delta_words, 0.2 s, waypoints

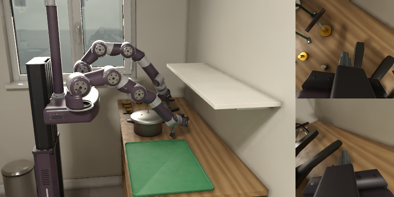R 240 664 1660, 49 38 79, 85 0 -53, 0. L 137 609 1844, 32 86 39, 60 14 -79, 0. Base. Camera 1601, 0 29 96, 100 0 0

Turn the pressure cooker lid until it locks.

R down 1 away 1 tipaway 0 open 1 L down 1 B500500500
